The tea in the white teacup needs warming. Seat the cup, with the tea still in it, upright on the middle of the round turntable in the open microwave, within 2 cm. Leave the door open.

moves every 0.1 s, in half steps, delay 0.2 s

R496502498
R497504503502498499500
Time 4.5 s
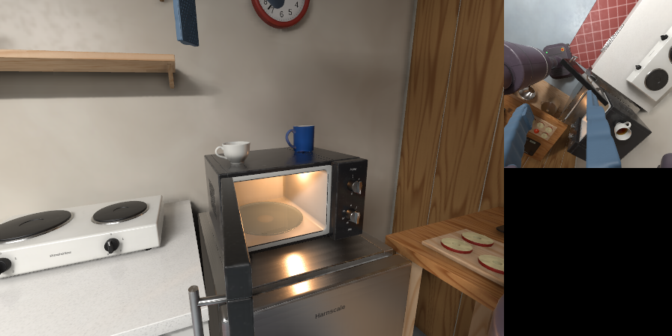C513 R479476339499600500412499547116e518403301

R498508510503496497500
R501516523509492495500
R502524537515488493500
R504532549521482493500
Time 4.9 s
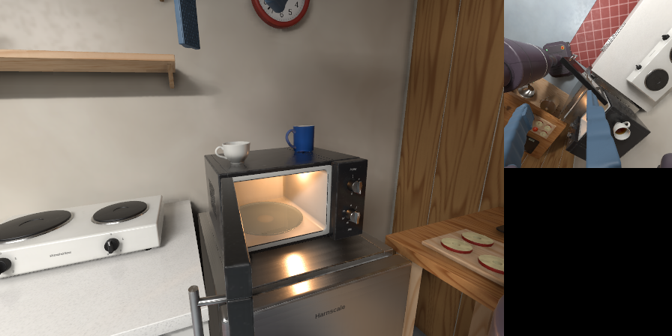C513 R479478342501600503410500544116e517404301

R508540556524478491500
R509542558526478491500
R509540560528478493500
R512540558529478494500
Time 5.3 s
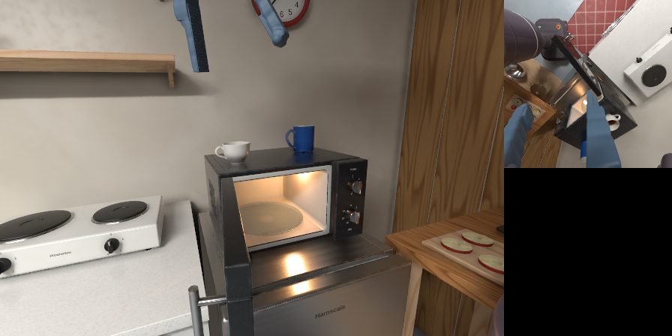C513 R481485354505598520404499529116e514407297

R510540559527478495500
R509540558529476497500
R509540560530476499500
R509538558530478499500
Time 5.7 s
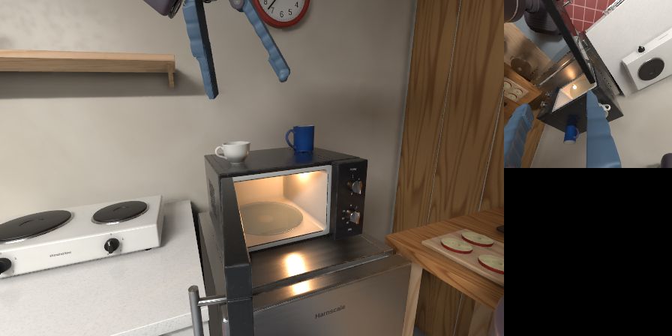C513 R484495368503591541400499510116e514410291

R509538558528478500500
R509540558530476501500
R509538555528476503500
R510534549527476504500
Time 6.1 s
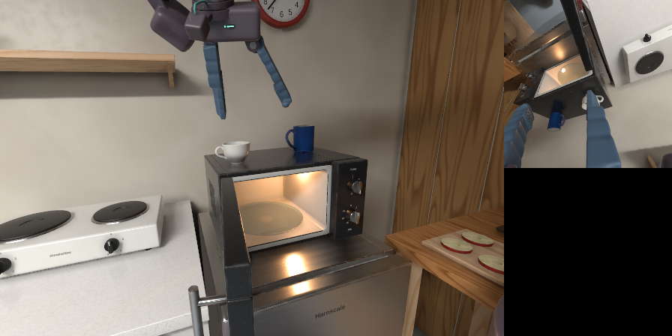C513 R486503380495582557400498494116e515416289

R509532545525474505500
R507528536521472503500
R506524529518472503500
R506524523517470504500
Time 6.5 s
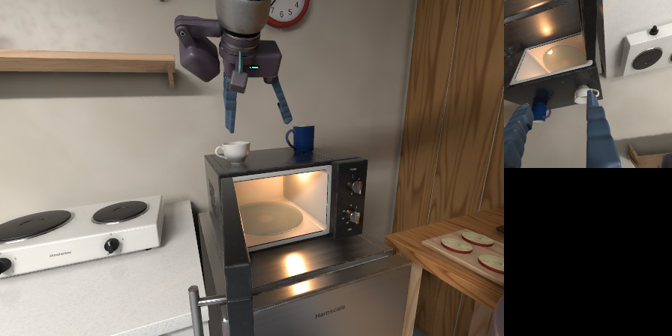C513 R488509390481571568403499474116e520420292

R507522521515468506500
R507524518514468507500
R505522519514468507500
R507522518512468508500
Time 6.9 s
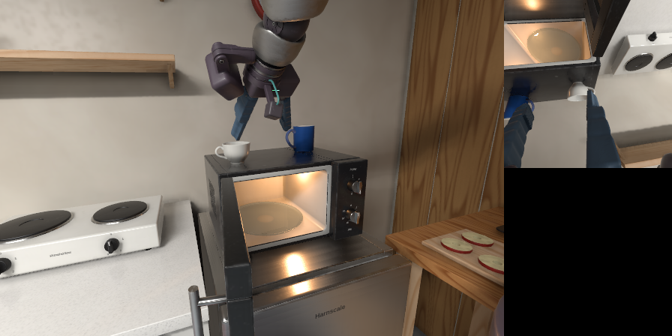C513 R490514396462562569412500452116e531423302

R505520519510466510500
R507522518510466510500
R508522519512468511500
R508518516509470511500
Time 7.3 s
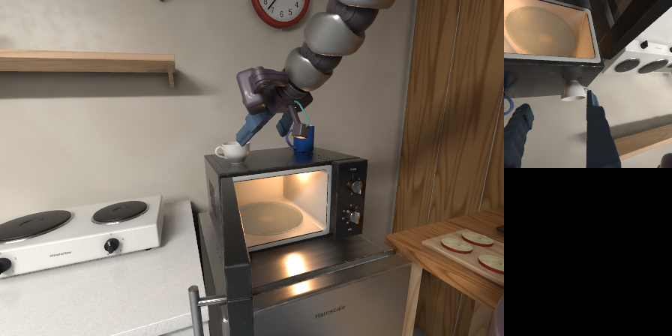C513 R492518400443554562427500432116e550428321

R507516515506472511500e639560577
R507512515505480509500e608552556
R505510509505488506500e575540537
R498506501503494503500e545524520
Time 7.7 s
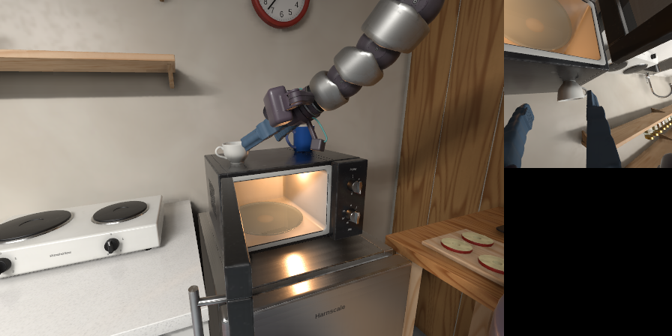C513 R495521404428546552441500419116e572438335

hold
R493504498
hold
hold
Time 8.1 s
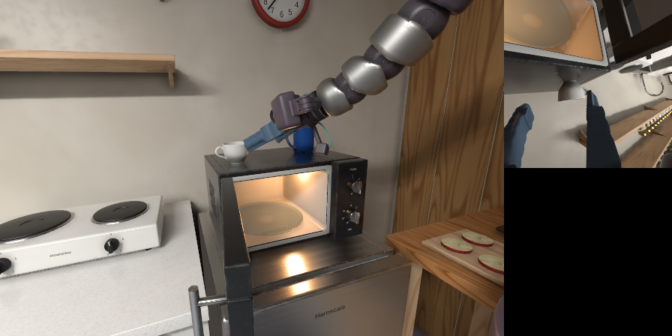C513 R495521405426544550444500417116e575440337

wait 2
R492504496
hold
R493504498
hold
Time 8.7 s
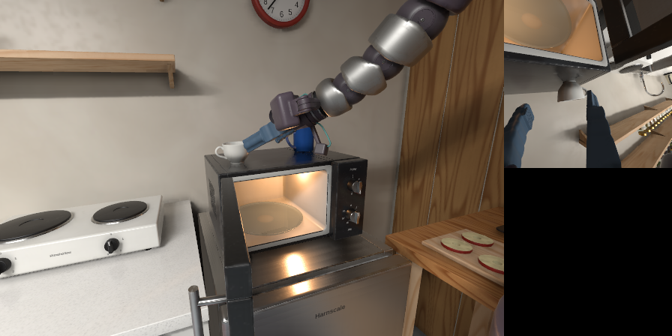C513 R495522405426544551444500417116e575440337

hold
R488506502
R481508508
R470514520
R460518528
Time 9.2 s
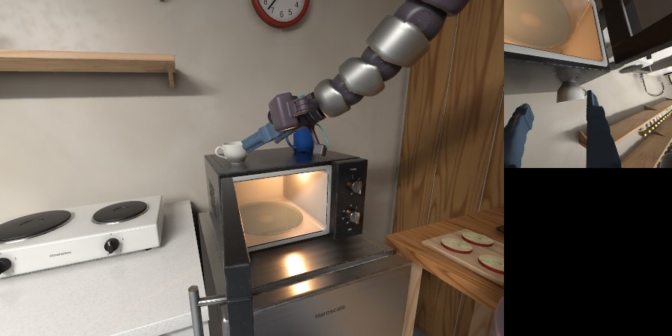C513 R493522406426544550444500417116e573441339

R453522537
R451520541
R454518538e484528537
R463516533
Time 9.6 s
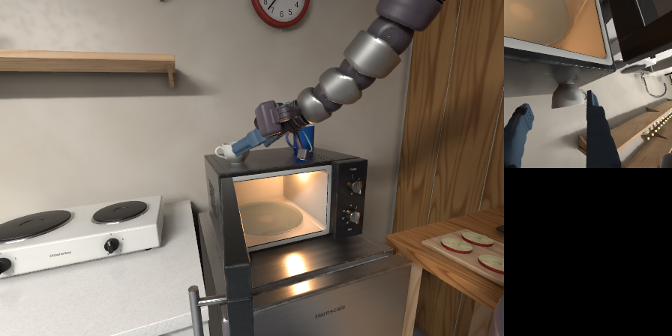C513 R483527414425545550444499417116e564445346

R475510529503502500500
R483506520
R487504513
R492504509
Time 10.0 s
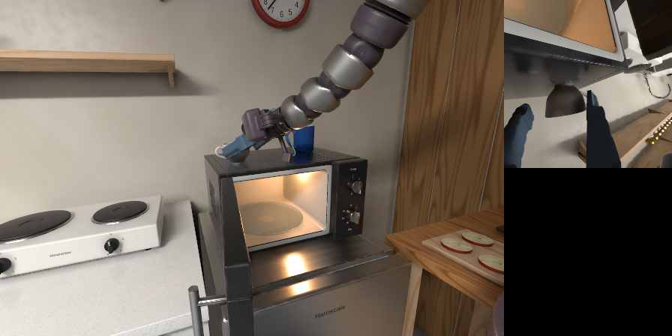C513 R479529419426544550444500417116e559449350

hold
hold
hold
hold
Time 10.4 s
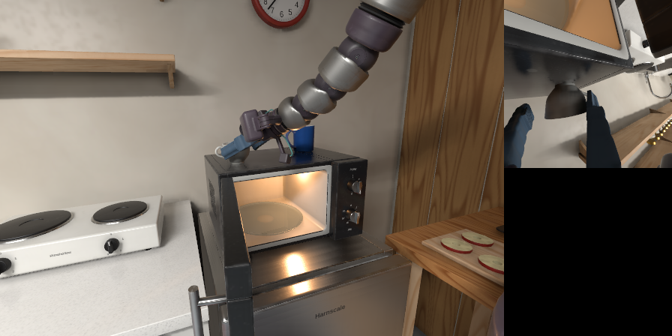C513 R478529421426544550444500417116e558449351

R496502498500500500460
R496502498500500500460
R496502498500500500460
R496502498500500500471
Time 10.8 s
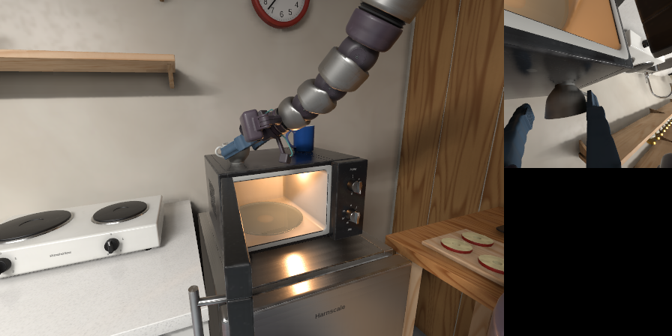C513 R478529421426544550444500417094e558449351

hold
hold
R496502498
R496496498
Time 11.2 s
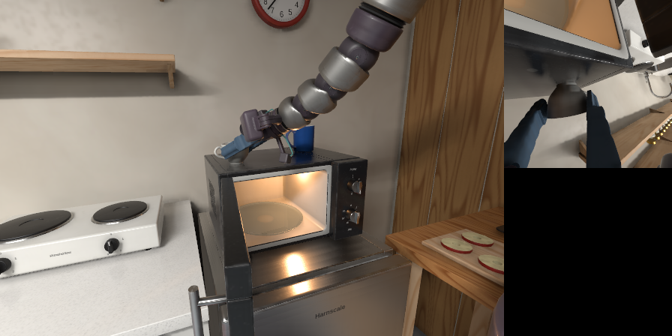C513 R478529421426544550444500417087e558449351

R494488499
R496474501
R497468500
R497472497
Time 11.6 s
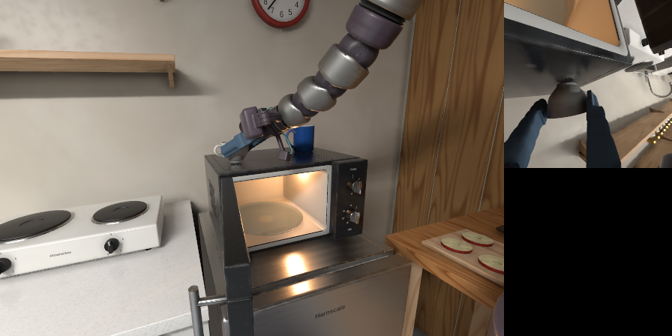C513 R478526421426544550444499417087e558447350

R496482498
R497492500
R497498500503500500500
hold
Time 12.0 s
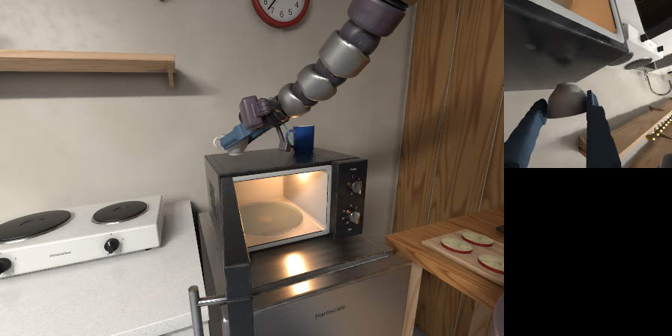C513 R478522421426544550444499417087e558444348

hold
R499500493
R507502486502498499500
R518502475502496499500
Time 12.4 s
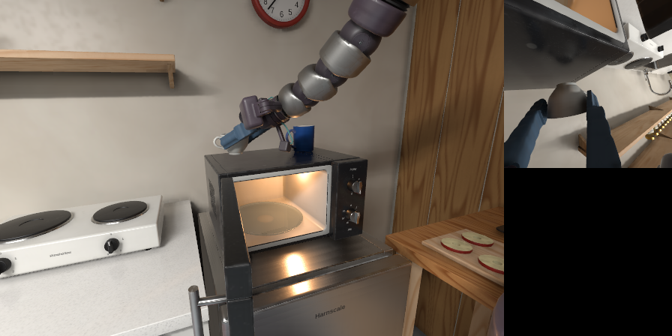C513 R478521420425544550444500417087e558444348

R528502464500494500500
R539502452500490500500e562494487
R548506439499488498500e568492482
R557506434500486500500
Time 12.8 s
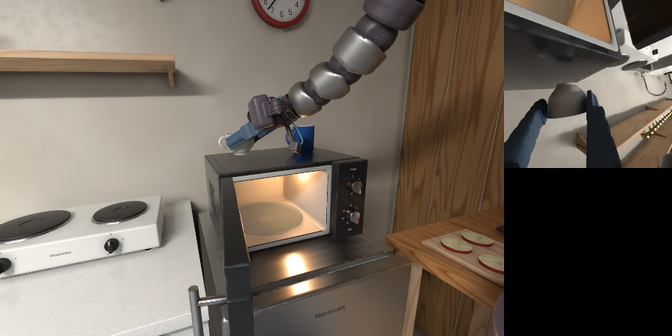C513 R487521411423544547448500414087e566442344

R563504429500484500500
R565508425499484498500
R563514429499486498500e554492481
R559524433497486500500e558504491
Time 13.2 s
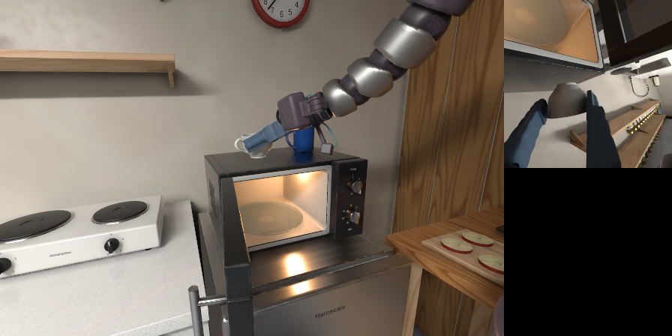C513 R499522398420543540455501410087e578439337

R554534443497488500500
R547548453499490498500
R542564463500492497500
R534578472
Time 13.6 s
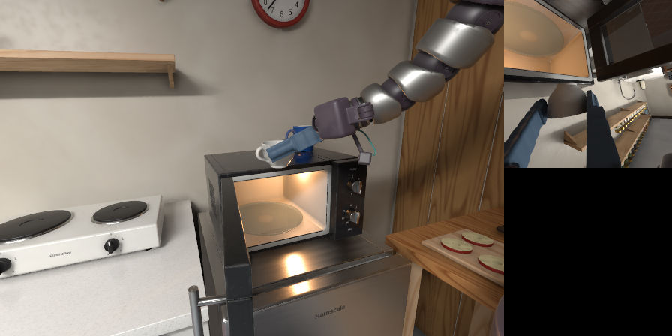C513 R513530384416544533463500407087e588441335

R529588481e562578540
R521590493e559584542
R515590503499502498500e549586543
R504580517500506497500
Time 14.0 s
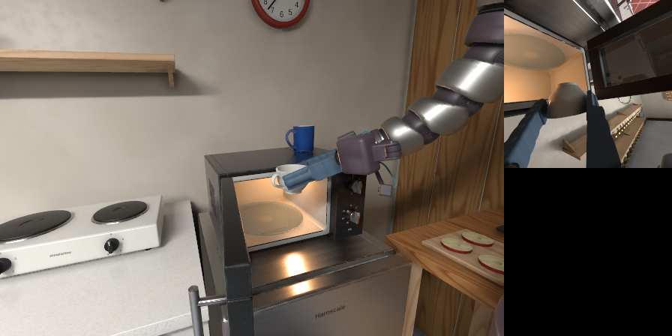C513 R520549382415543532465500406087e599458343

R496570532500510497500
R487562544500514497500
R479554556500518497500
R471546563500522497500
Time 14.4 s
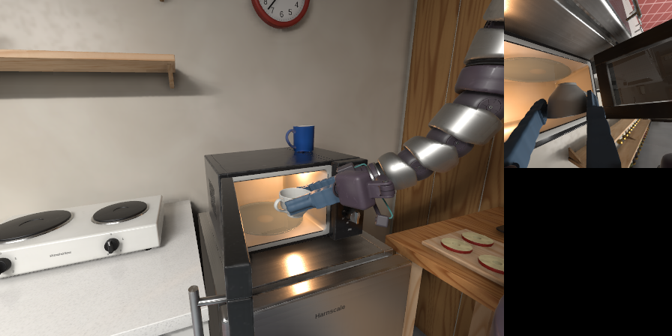C513 R519562388417543536459499409087e602474351

R466538569503524497500
R464536569503524497500
R464536569502524499500
R468528568500524497500e469544510
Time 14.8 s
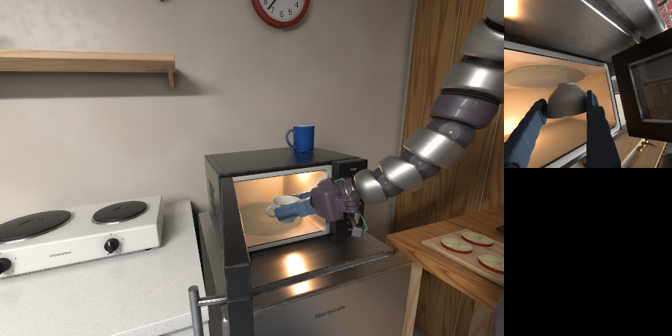C513 R512573405425543550444500417087e596486355

R471522565500524497500
R471516563502522499500
R467512564502520499500
R470506564502520499500
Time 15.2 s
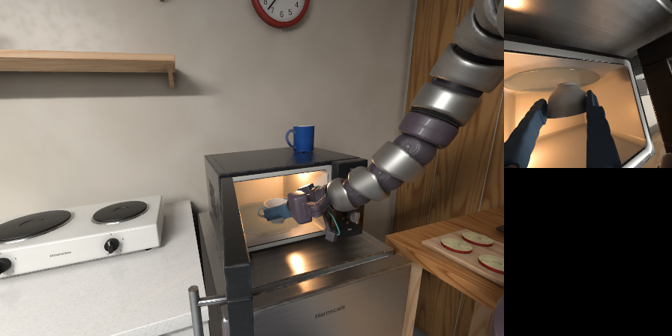C513 R507578418433544560433500426087e585493358

R473500561502520499500
R473498556503518500500
R475496554503516500500
R479496543502512499500
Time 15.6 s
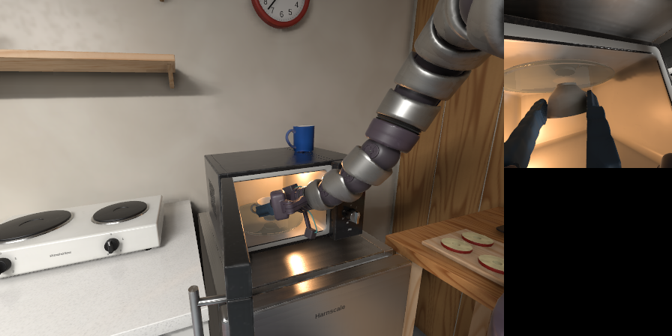C513 R501580433442544569423500436087e570495362

R481496531502510499500
R488494523503508500500
R490494513
R492496506500502500500
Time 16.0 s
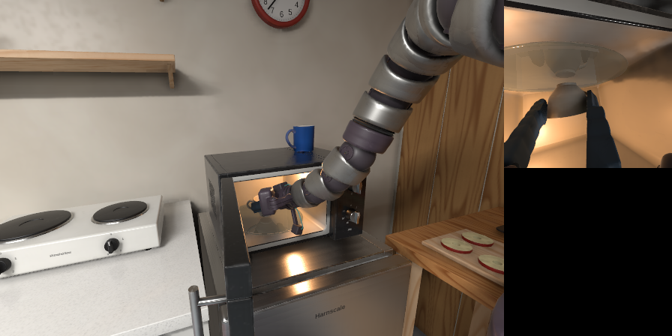C513 R499581439447544572420500440087e561495363

hold
hold
hold
hold
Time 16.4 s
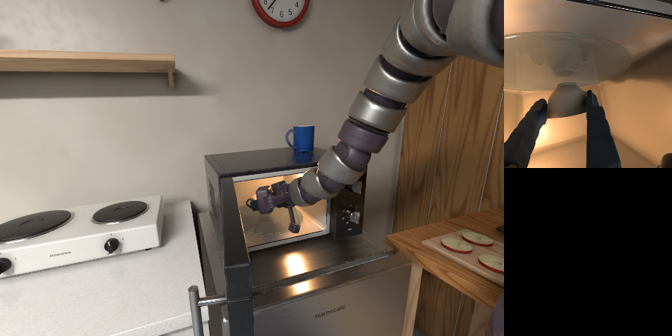C513 R499580440447544573419500441087e560495363

hold
R497498497
hold
hold
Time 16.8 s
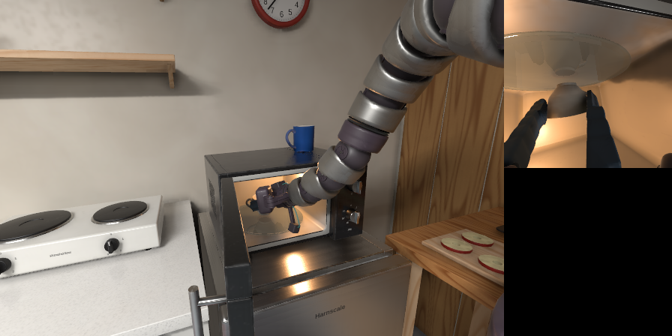C513 R499580440447544573419500441087e560494363

hold
R499500498
R500504497
R500508497
